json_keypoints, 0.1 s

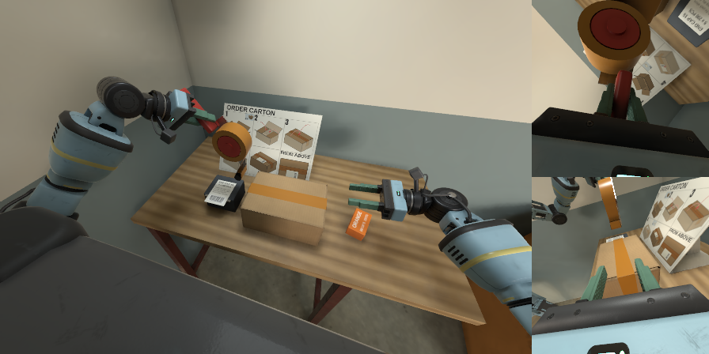R 542 -97 188, 3 98 -18, 100 -3 0, 50. L 548 351 344, 74 -40 -54, -1 80 -60, 22. Base. Camera 112 27 611, 68 23 -69, 32 -95 0
{"right": {"points": [539.0, -215.5, 209.2, 507.1, -96.5, 188.0, 577.4, -98.5, 187.8]}, "left": {"points": [459.1, 399.3, 408.9, 547.5, 367.8, 331.2, 547.9, 334.4, 356.5]}, "base": [0.0, 0.0, 0.000]}

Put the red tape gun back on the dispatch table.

{"right": {"points": [539.4, -216.6, 208.3, 507.5, -97.6, 187.3, 577.7, -99.5, 187.0]}, "left": {"points": [459.4, 398.6, 409.2, 547.9, 362.7, 334.8, 548.2, 337.2, 354.4]}, "base": [0.9, -3.3, -0.058]}
